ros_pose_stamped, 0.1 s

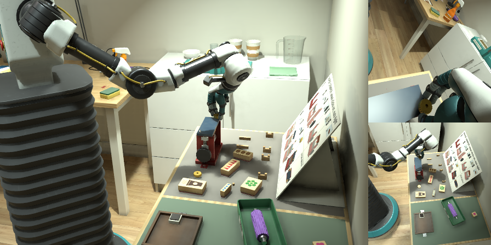R 546 -257 135, 0 0 -100, -3 100 0, 23, tips 15 28 125, 24 66 125, 6 65 125, -10 40 66, -22 40 59. Base. Camera -116 -1439 728, 37 83 -42, 90 -43 -4
pose: {position: {x: 0.5458, y: -0.2571, z: 0.1354}, orientation: {x: -0.013, y: 1.000, z: 0.002, w: 0.002}}
gripper: {position: 0.0230}
thumb: {thumb_x: 0.0150, thumb_y: 0.0275, thumb_z: 0.1247}
index: {index_x: 0.0237, index_y: 0.0661, index_z: 0.1252}
middle: {middle_x: 0.0064, middle_y: 0.0649, middle_z: 0.1253}
ring: {ring_x: -0.0097, ring_y: 0.0405, ring_z: 0.0659}
little: {little_x: -0.0217, little_y: 0.0395, little_z: 0.0595}
base: {forward: 0.0000, left: 0.0000, turn_left: 0.000}

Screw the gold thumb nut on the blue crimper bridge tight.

pose: {position: {x: 0.5452, y: -0.2574, z: 0.1353}, orientation: {x: 0.057, y: 0.998, z: 0.002, w: 0.001}}
gripper: {position: 0.0057}
thumb: {thumb_x: 0.0160, thumb_y: 0.0415, thumb_z: 0.1208}
index: {index_x: 0.0227, index_y: 0.0621, index_z: 0.1242}
middle: {middle_x: 0.0064, middle_y: 0.0599, middle_z: 0.1233}
ring: {ring_x: -0.0097, ring_y: 0.0405, ring_z: 0.0629}
little: {little_x: -0.0207, little_y: 0.0395, little_z: 0.0565}
base: {forward: 0.0000, left: 0.0000, turn_left: 0.001}
